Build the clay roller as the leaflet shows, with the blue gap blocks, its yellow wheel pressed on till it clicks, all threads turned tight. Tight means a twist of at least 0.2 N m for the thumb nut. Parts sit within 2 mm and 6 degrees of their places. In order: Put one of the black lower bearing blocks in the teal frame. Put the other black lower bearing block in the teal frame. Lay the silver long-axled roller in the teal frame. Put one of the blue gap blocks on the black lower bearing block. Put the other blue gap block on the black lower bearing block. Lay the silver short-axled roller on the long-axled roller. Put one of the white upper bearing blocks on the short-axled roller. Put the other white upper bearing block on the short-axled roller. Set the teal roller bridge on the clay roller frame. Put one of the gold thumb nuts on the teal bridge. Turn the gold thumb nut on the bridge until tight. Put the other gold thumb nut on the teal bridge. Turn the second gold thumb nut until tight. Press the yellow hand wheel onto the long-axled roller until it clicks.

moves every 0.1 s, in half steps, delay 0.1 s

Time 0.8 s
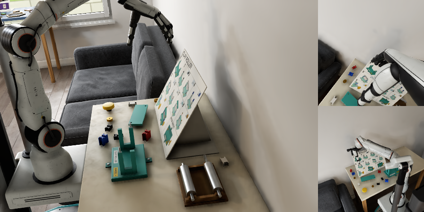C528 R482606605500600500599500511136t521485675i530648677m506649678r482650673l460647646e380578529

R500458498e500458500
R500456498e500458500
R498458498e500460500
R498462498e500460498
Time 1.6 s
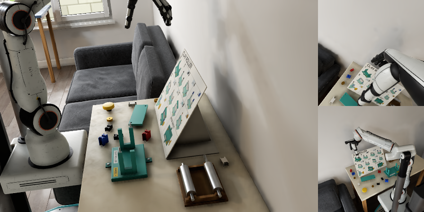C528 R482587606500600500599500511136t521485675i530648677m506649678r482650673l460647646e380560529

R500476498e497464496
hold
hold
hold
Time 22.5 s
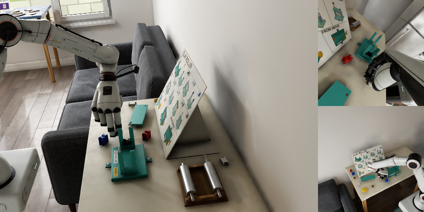C528 R446676543500600498501498400014t522550676i533584677m509585677r486558583l470558575e372565518

R478440459500498500500
R473442432500496500500r500502499l500500499
R477446419
R483448416498496502500
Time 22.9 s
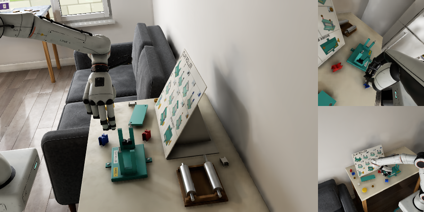C528 R442663533500600499503499400014t522550676i533584677m509585677r486560580l469559573e363559508

R502454412
R523464413498498500500
R541472413498496500500
R549476414
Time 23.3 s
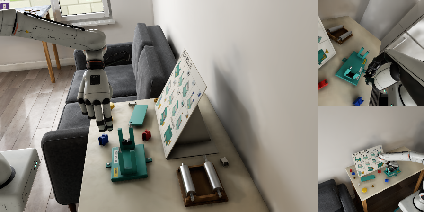C528 R444654514500600500506500400014t522550676i533584677m509585677r486560580l469559572e354555498

R552478415496498501500
R554480415496496499500
R553482413
R548486416498498498500
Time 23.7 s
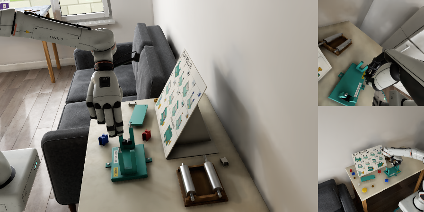C528 R455649496499600499509499400014t522550676i533584677m509585677r486560580l469559572e355555495

R537502426
R528518442
R516528467
R504528489
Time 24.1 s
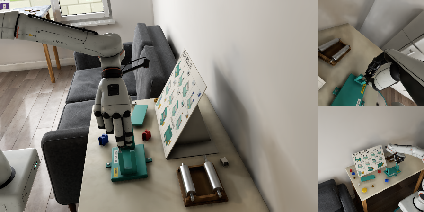C528 R463651481498600499509499400014t522550676i533584677m509585677r486560580l469559572e359555493

R498520498
R498510500
R500502500
hold
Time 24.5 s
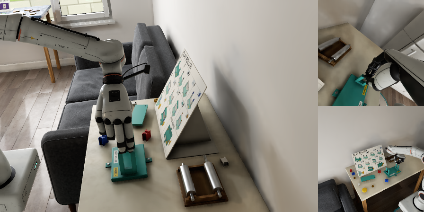C528 R463654481499600498509498400014t522550676i533584677m509585677r486560580l469559572e360556493

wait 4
R498500500
hold
hold
R498498498
hold
hold
R496500499502500500500
R496502499504500501500
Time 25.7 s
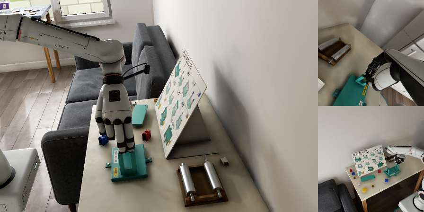C528 R463655481499600498509498400014t522550676i533584677m509585677r486560580l469559572e360556494

R496502499
R496502499504502501500
R494502499
R496502499502500500500
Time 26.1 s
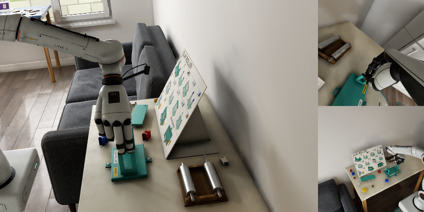C528 R462655481498600501509501400014t522550676i533584677m509585677r486560580l469559572e360556493

R496506499502500500500
R496508499
R498508500
R498508500
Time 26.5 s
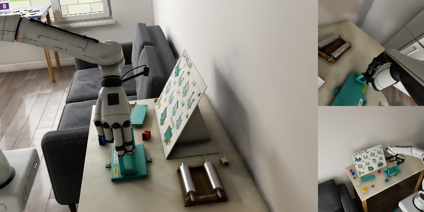C528 R462657481499600502509502400014t522550676i533584677m509585677r486560580l469559572e360556493

hold
hold
hold
R500516498
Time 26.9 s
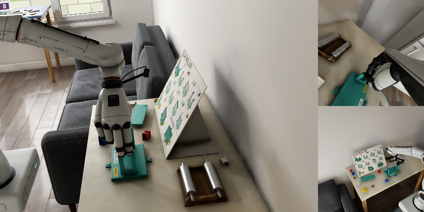C528 R462658481499600502509502400014t522550676i533584677m509585677r486560580l469559572e360556493

R500532498
R498540498
R498538498
R498538498
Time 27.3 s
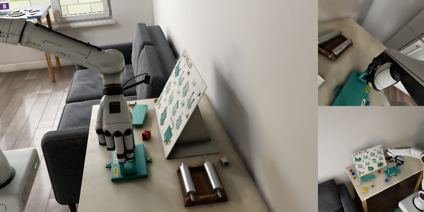C528 R462665481498600502509502400014t522550676i533584677m509585677r486560580l469559572e363556494

R498536498
R498528498
R498518498
R500508498
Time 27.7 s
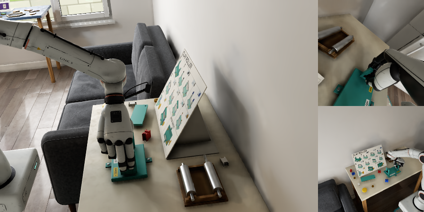C528 R462672481498600502509502400014t522550676i533584677m509585677r486560580l469559572e366557494

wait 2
Rt501510498i500496499m500496499
Rt500503500i500499500m500499500
Rt500499500i500501500m500501500
Ri500501500m500501500
Rt500499500i500502500m500502500
Rt500498500i500503500m500503500
Rt500494500i500506500m500506500r500499502l500499502
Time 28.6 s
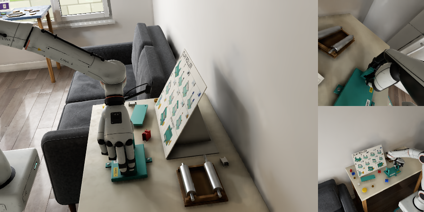C528 R462673481499600502509502400017t521547676i533586677m509586677r486560580l469559572e366558494

Rt500487500i500510500m500510500r500496504
Rt500490500i500509500r500498508l501498507
Rr500499506l501499505
Rm500502500r500500504
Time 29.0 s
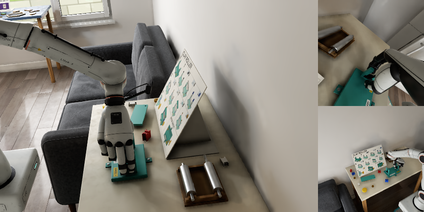C528 R462673481498600502509502400038t521536676i533595677m509596677r486557585l469557576e366558494

Ri500501501r500500503l501498504
Rm500501501r500500503l501498504
Rr500500503l501499504
R498494500r500500503
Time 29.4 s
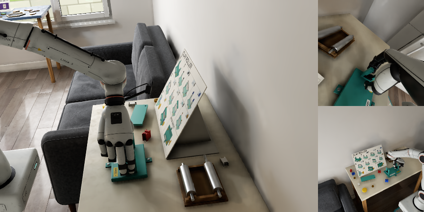C528 R462673481499600502509502400042t521535676i533598678m509598678r486557590l470555582e366558494

R498470500l500500502
R498442498
R500422498r500500501
R502418498
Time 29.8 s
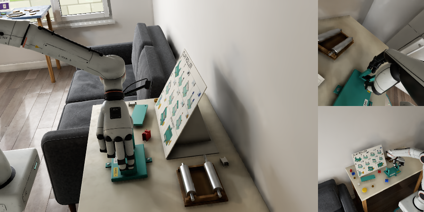C528 R462666481499600502509502400042t521535676i533598678m509598678r486557593l470555585e363557494

R513428496500490502500
R527446491500480502500
R539478489500472500500
R547504488500466498500
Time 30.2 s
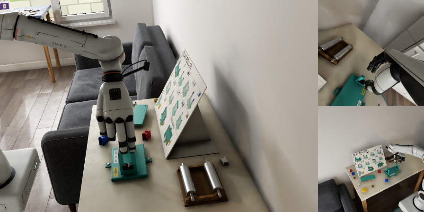C528 R465651480498600502516502401042t521535676i533598678m509598678r486557594l470555585e359555492

R552516484500462498500
R552514484500462498500
R550514487500462498500
R552514486501462496500
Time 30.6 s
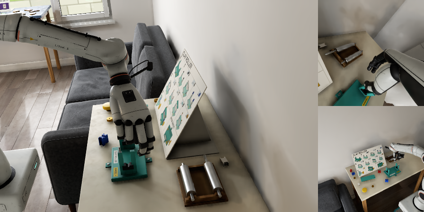C528 R476653477497600501542502409042t521535676i533598678m509598678r486557594l470555585e362556492

R552514484501462496500
R550514485501462496500
R550514485501462494500
R550514485501462494500
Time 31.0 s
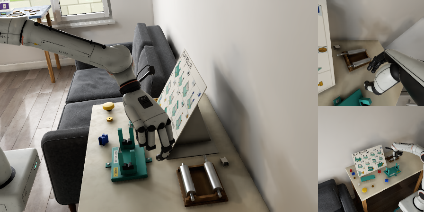C528 R488657475496600501567503426042t521535676i533598678m509598678r486557594l470555585e366557490

R550514487501462496500
R552514486501462496500
R552514484501464496500
R552514484501464496500
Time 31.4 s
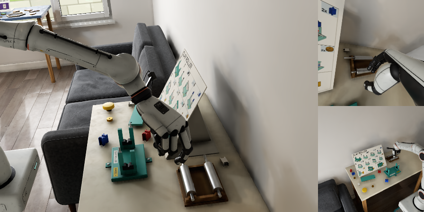C528 R499660472497600500586502448042t521535676i533598678m509598678r486557594l470555585e373560488

R552514484501462496500
R552514484501462496500
R552514484501462496500
R550514485503464495500
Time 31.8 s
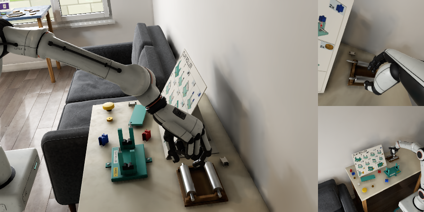C528 R511663469498600499597502475042t521535676i533598678m509598678r486557594l470555585e382564484

R548514485503464495500
R546514486503466495500
R535510490503476495500
R521506494501484496500
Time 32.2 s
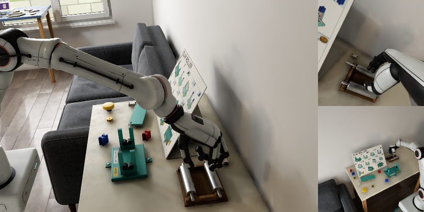C528 R522666465499600499600501502042t521535676i533598678m509598678r486557594l470555585e393572478

R510500498502492498500
R504500499
hold
hold
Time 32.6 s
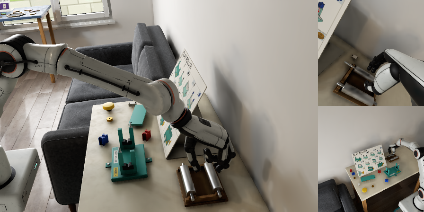C528 R526667465499600500599501510042t521535676i533598678m509598678r486557594l470555585e396575477

hold
hold
R513514504
R525528506500498498500
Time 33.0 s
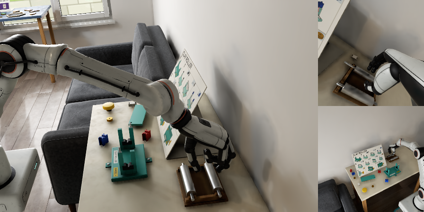C528 R526668465500600500600500510042t521535676i533598678m509598678r486557594l470555585e396575476

R519538505
R506534501
R498530500
R498526500
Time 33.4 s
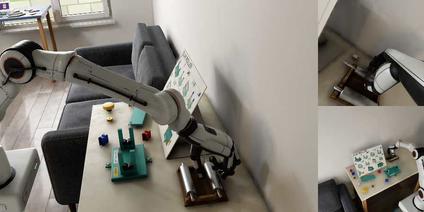C528 R530676465500600500599500511042t521535676i533598678m509598678r486557594l470555585e401579476

R498514500
R498504500500500500500
hold
hold
Rt500504501i500493500m500494500
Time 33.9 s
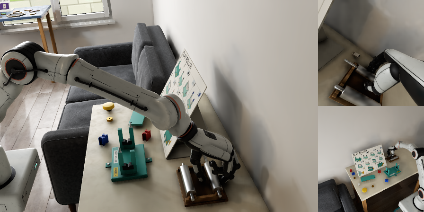C528 R530679466500600500599500511042t521535676i533598678m509598678r486557594l470555585e401580476

Rt500510501i500489500m500488500
Rt500511500i500493499m500494499
Rt500506499i500495499m500495499
Rt501505498i500496499m500496499
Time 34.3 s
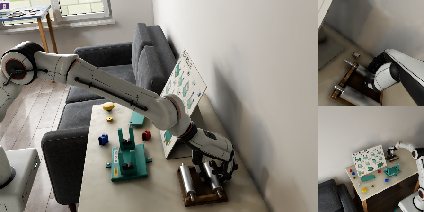C528 R530679466500600500599500511026t521542677i534590678m509590678r486557594l470555585e401580476

Rt502516495i499490498m499490497r500501497l501501497
Rt503527491i498485495m499486494r500500496l501501496
Rt503531490i497484495m499485494r500500496
Rt503530490r499500496l501501496
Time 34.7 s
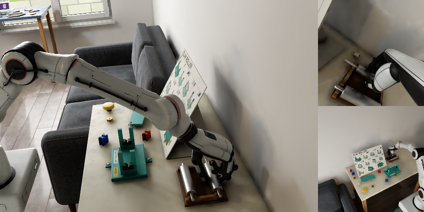C528 R530679466500600500599500511023t521544676i534587678m509588678r486557590l470556582e402580476

Rr499500496
Rt503528490i498486495m499487494r500501496l501501497
Rt503526492m499488495r500501496l500501497
Rt503524492i499487496r500501496l500501497
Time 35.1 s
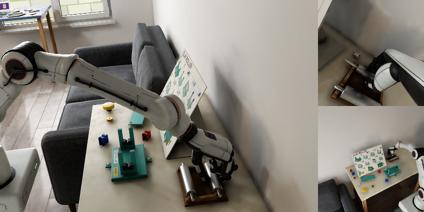C528 R530679466500600500599500511022t521544676i533588678m508588678r486558586l470557578e401580476

Rr500501496l500501497
Rt502523493i498488496m500489495r500501497l500501497
R498494500r499501497
Rt502522494m500490496r499502498l500501498
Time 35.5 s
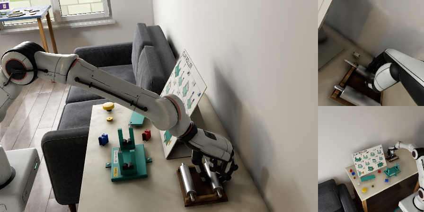C528 R530679466500600500599500511023t521544676i534587678m509588678r486559581l469559573e401580476

R498494500
Ri499489497r500502499
Rt502521494
R498492500
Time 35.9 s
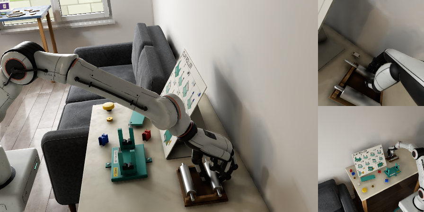C528 R530679466500600500599500511023t521543676i534587678m509588678r486561579l469560572e401580476

R498474500t502519494m499491496
R494454501500502500500i498490497
R483438507500512500500t502518495
R468438516500522500500m500492497
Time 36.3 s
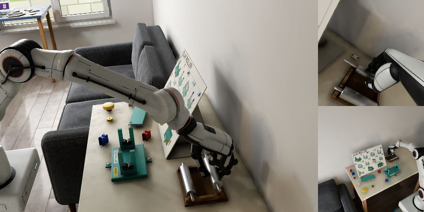C528 R529672466500600500600500509023t521543676i534587678m509588678r486561579l469560572e400578476

R457450520498530500500t502520494m500491496
R451464523498536502500
R453474523498540502500
R463480519498542502500
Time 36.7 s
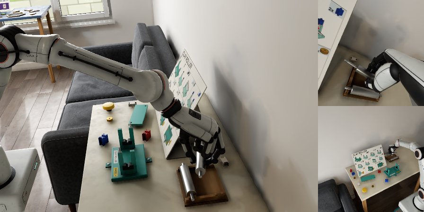C528 R520663470501600501599500485023t521543676i534587678m509588678r486561579l469560572e389569482

R467486518498544502500
R465486519498546502500
R463486519498550502500
R462484517498550502500
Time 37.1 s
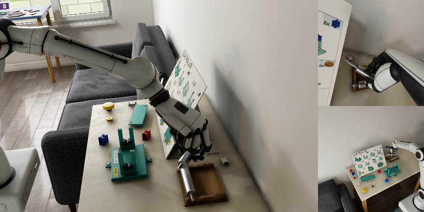C528 R512660474501600501588500452023t521543676i534587678m509588678r486561579l469560572e382564487

R463486519498552502500
R463484519496552503500
R463486519496550503500
R463486519498550502500
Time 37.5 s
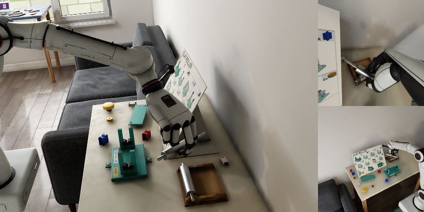C528 R504657478502600501562499421023t521543676i534587678m509588678r486561579l469560572e380563492

R462486517499550504500i498489496
R462486517499550504500
R463488519500550502500
R463488519501550504500t502522493m499490496
